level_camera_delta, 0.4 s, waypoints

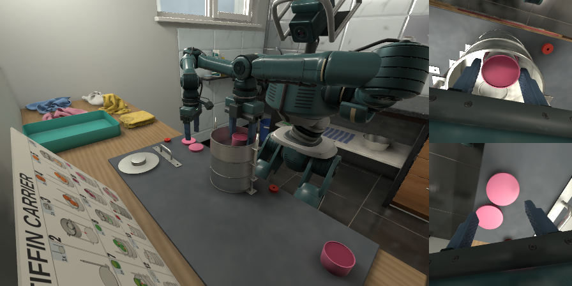R -87 357 763, 0 100 0, -31 0 -95, 77. L 87 278 566, 0 100 1, 67 0 -75, 62. Base. Camera 433, 1 47 88, 100 -1 0

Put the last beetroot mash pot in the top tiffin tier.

R500500500 L502476499499499499509 B500500500
